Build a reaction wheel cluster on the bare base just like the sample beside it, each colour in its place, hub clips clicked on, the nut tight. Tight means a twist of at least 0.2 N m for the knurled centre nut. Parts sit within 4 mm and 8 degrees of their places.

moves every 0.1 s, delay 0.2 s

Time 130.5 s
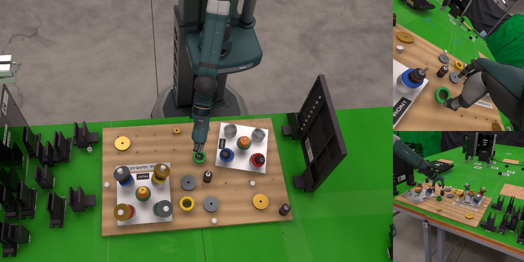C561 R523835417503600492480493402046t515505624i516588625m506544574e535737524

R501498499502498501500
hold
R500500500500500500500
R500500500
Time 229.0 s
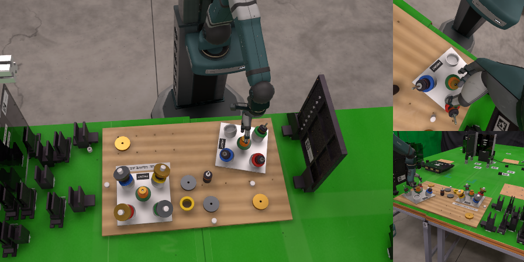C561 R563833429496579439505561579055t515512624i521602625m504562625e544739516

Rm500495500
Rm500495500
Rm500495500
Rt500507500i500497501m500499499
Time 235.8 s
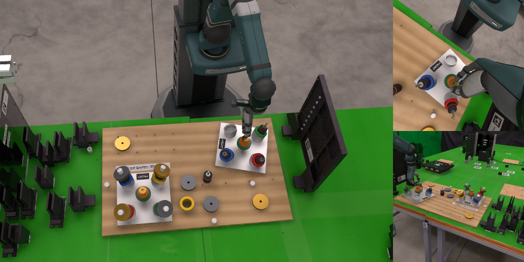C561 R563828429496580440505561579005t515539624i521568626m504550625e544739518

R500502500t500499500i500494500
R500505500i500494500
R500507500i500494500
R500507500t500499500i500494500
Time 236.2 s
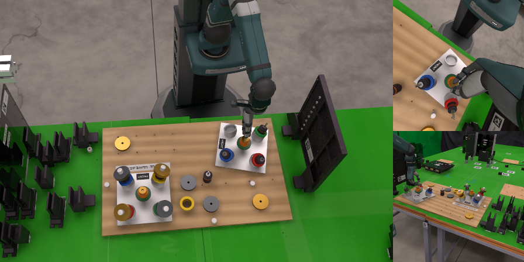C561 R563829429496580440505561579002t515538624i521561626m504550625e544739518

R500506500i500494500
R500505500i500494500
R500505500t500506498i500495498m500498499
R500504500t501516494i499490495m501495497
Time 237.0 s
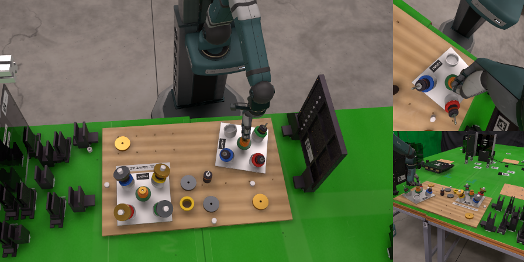C561 R563833429496580440505561579000t515544622i522550624m504548624e544739516

Rt500497500i500501500m499501500
R499506500i500501500
R500515500t500499500
R500519500
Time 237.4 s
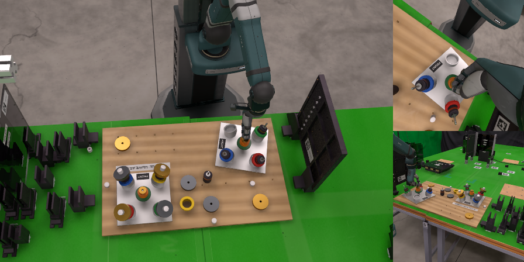C561 R563834429496580439505561579000t515542623i521553625m504549624e545740516

R500520499t500504499i500500501m501500500
R500520497t500502499i501505502m500504502
Rt501504499m500507504
Ri501511504
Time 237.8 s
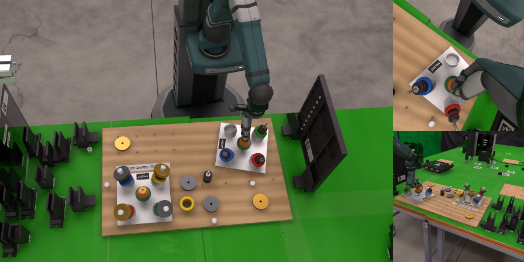C561 R563838430496579439506561579000t514536624i520544621m505541620e545740515

R499516494t500506499
Rt500505499
R499517494
R499519494
R500519494501513500500i502513505m499510506
R501519494501530500500t500507498i502512505
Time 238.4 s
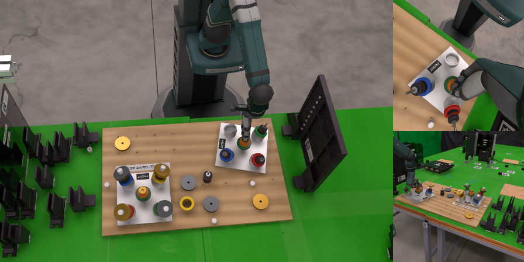C561 R564838430496579439505561579000t515534625i520542620m505539619e545740515

R501519494501540500500t501515496i501508504m499509506
R501518493501543500500t500511497i501511505m499509506
R500518493502543500500
R499518493502543500500
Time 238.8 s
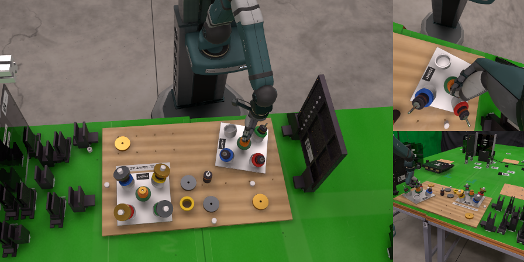C561 R564839431471579446539561569000t515533625i520540619m505537618e546741513

R498518493501543500500
R497518492501544500500t501512498i501511506
R496518492502544500500i501510506
R495518492502544500500
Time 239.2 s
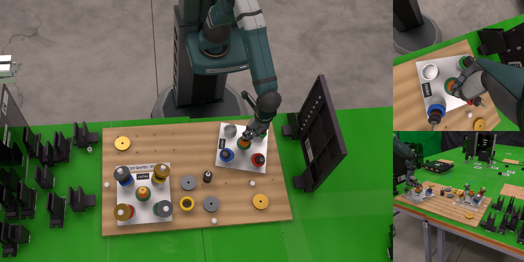C561 R565839431446580473573560533000t515532625i520540618m505537617e548743508

R494518491502544500500t501513497
R492518491502545500500
R490518492502545500500
R488518493501544500500
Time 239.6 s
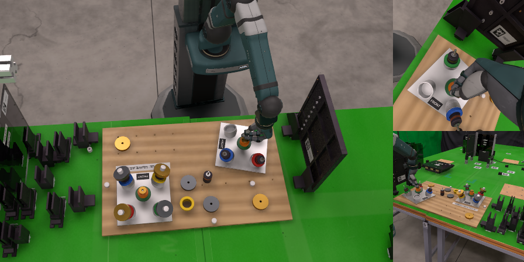C561 R567839431441580510578560483000t515532626i520539619m505537617e549745504

R488518495502545500500
R487518496502545500500
R487518498502544500500
R486518499502544500500
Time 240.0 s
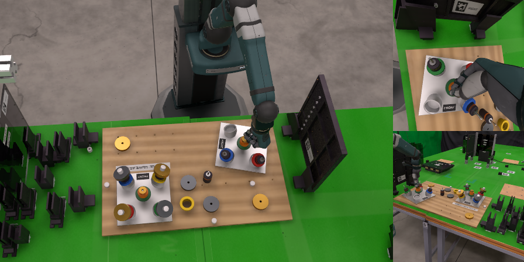C561 R568839430460581543554559439000t515532626i520541620m505537617e548746501

R485517502503532500500
R490513504502515500500t498512497i500500499m499516511
R493511506t498509497
Rt498509497i499496498
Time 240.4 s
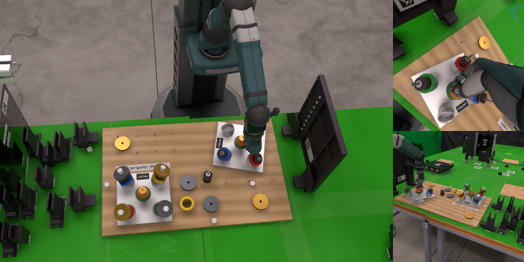C561 R566840428486581557519559421000t518539624i521551625m506530612e546747500

Rt498509497m499517512
R494503507t499510497i499495499
R494492507t499511496i500494498
R494485506i500493497m499514509
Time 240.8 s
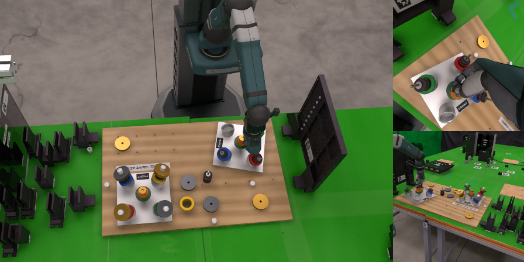C561 R566840428487581557518559421000t518541624i520552624m505531613e546746500

R495482503t499511495i500491496m499508505
R498486500t500512495i499490496m500502501
R501495500t500512495
Rt500513495i499489496
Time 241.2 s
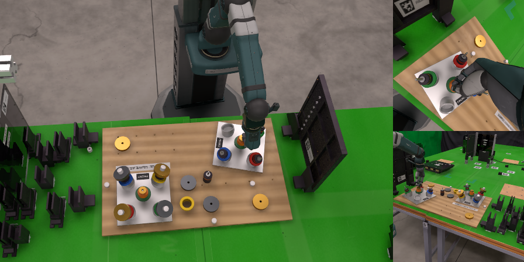C561 R565833430488580558517559421000t517543623i521552625m504545622e545745503

Rt500514494i499488495m500500501
R500500500t501515494m500499500
R497500501500486500500t500510495i499491496m500503501
R493500504500467500500t499498499i500502499m499509502
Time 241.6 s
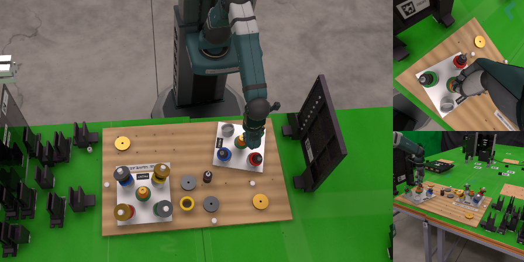C561 R565833430488580558517560421000t517544623i521552625m505544622e545745504

R494500505500455500500t498487501i500512501m499514503
R498500504500452500500t498484501i501513501m499518503
R500500502500465500500t499487502i500510501m500513502
R500500501500485500500t500494501
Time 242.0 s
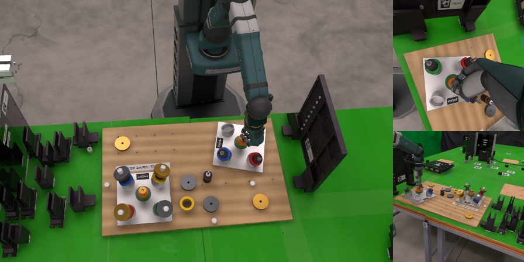C561 R562833431461580545553560439003t516538623i521558625m504554624e545744504

R500500500
Rm500501500
R500500500501500500500t500504500i500496500m500497500
R500501501500489500500t500506500i500494500m500495500
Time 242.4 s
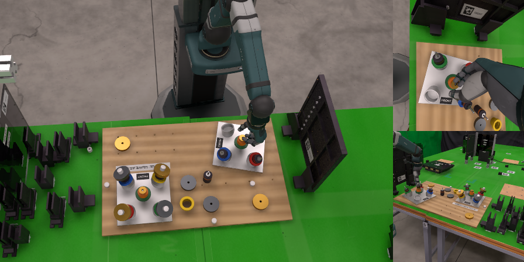C561 R562833431452580535565560452021t515528624i521565626m504564625e546744505

R500501502500474500500i500494500m500495500
R500501503500466500500t500505500i500493500m500495500
R500501503500464500500t500505500i500493500m500495500
R499501502500474500500t500505500i500493500m500495500
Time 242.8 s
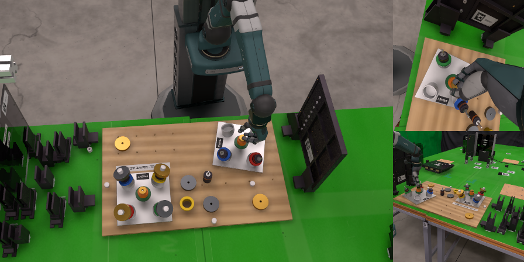C561 R562833431444580522574560470011t515534625i521560626m504559625e546744505

R499501501500489500500t500505500i500494499m500494500
Rt500505500m500495500
R500501500t500501499i500497499m500499499
Rt501509497i499493498m500497498
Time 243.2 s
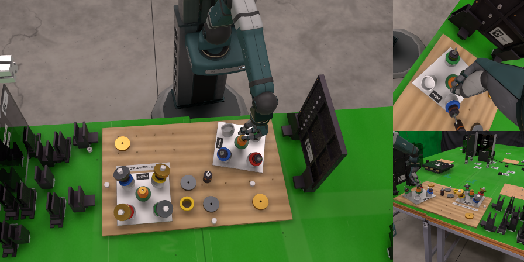C561 R561833431440580504580560494000t515539625i521552626m504553626e547743507

Rt502518493i498488495m500495497
Rt503524490i498484493m501492497
Rt502515494i499489495m500496498
Rt502505498i501495498m500499500
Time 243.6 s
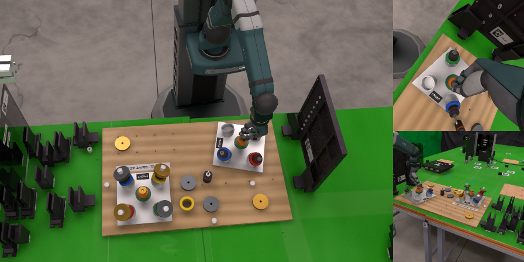C561 R561833431440580504580560494000t514543624i521550625m504549624e547743507

Rt501500499i501498499m500501500
hold
Ri500498499
hold
R501504499
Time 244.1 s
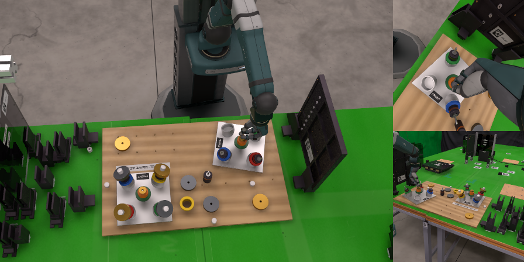C561 R561833431440580504580560494000t514541623i521551625m504550624e547743507

R503509499
R503512499500499500500
R502512499
R501514499m500501501
R501518498t501503499i500503501
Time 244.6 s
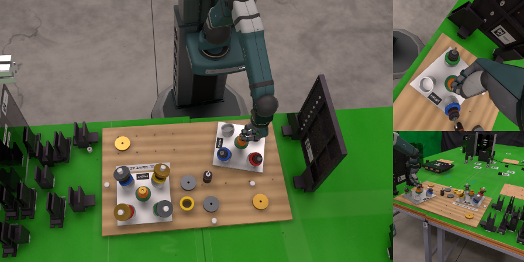C561 R562836431440580504580560494000t514541623i522549624m504549624e547744506

R500519498
R499520498t501507498
R498519498t501510497i501508504
Rt501513497i501507504
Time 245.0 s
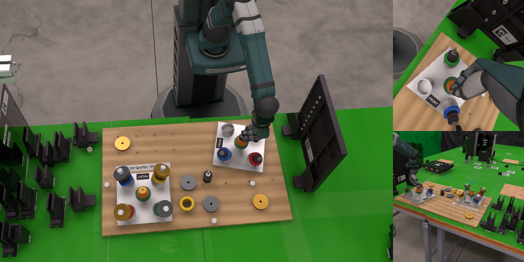C561 R564838431440580502580560493000t514534625i520541621m505540619e548744505

Rt501514497i501507504
Rt501515497
hold
R497517497502507501500i501507504
R496517496502517500500
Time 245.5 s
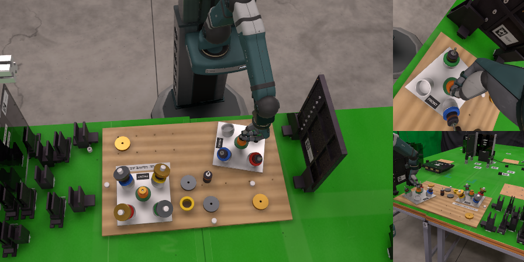C561 R564839430440580502580560493000t514531625i520538620m505538618e548744505

R496517495502525500500t502516496
R495516495502529500500
R494516495502530500500
R494516496502531500500
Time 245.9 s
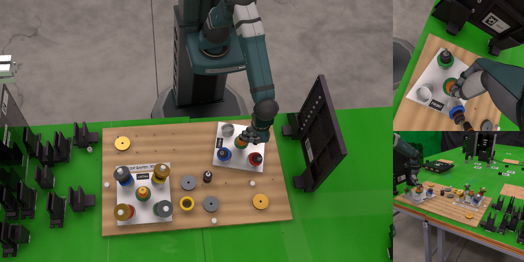C561 R564839430444581518576559472000t513531626i520537620m505537617e548745503

R493516497502530500500
R492516498501529500500
R493516499501528500500
R493516500501527500500
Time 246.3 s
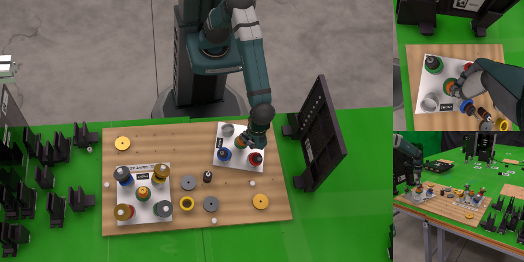C561 R564839429457581541557559443000t513531626i520537620m505538617e548746500

R494516501501519500500
hold
hold
R496510504
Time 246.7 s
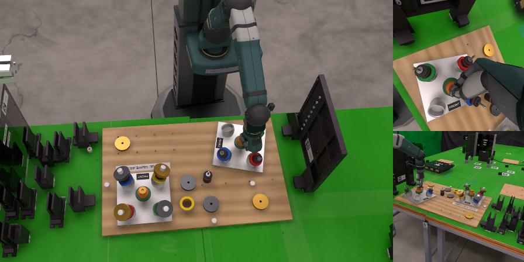C561 R563839428472581552537559428000t513531626i520537620m505538617e546747500

R496505506
R496499506
R497494506
R498490505501501500500t502513497m499506504
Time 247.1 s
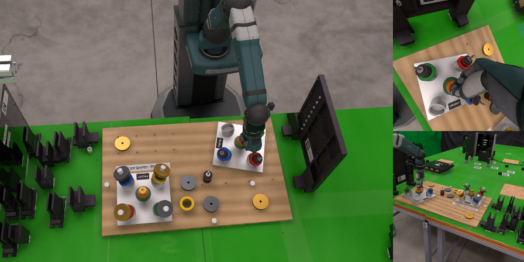C561 R563838428472581552537559428000t514534625i520541622m505542619e546746501

R499488503t502512496m500502501
R500491500t503512497i499497499
Rt503512496i499496498m500499499
Rt503513496i499495498
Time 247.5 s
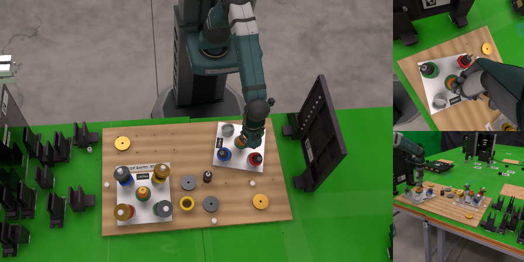C561 R562833430473580553536560429000t513540624i521547624m504549624e545745503

Rt503513495i499494497m500498499
Rt503506498i500499499m500500501
Rt502503499i501500500m500501501
R499499500i501500500
R499490501498501500500t502503499
